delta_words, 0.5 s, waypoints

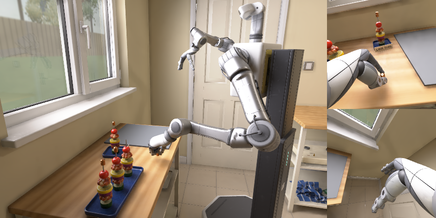R 165 107 1566, 0 100 0, -73 0 69, 104, tips 9 -10 133, 25 112 135, 7 113 135, -11 113 131. L -34 499 996, 0 91 42, 100 0 0, 3, tips 16 -36 134, 17 -62 135, 7 -47 75, -10 -44 66. Base. Camera 536, 0 26 97, 100 1 0

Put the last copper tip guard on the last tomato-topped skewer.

R right 0 L left 37 up 85 near 62 ccw 15 close 3t500494498i501506498m500500498r500498498 B500500500
